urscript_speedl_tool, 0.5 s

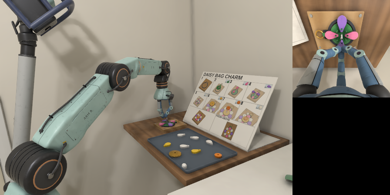R 71 331 1028, 1 100 -1, -100 1 9, 0, tips 0 -8 147, 7 4 148, -7 4 148. Base. Camera 390, -2 22 98, 100 7 0

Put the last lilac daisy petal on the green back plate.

speedl(in_tool([-0.002, -0.001, -0.019, 0.00, 0.00, 0.27]), a=5)
rq_move(223)
set_thumb([0.000, -0.023, 0.000])
set_index([0.023, 0.012, 0.000])
set_middle([-0.023, 0.012, 0.000])
set_base([0.000, 0.000, 0.000])
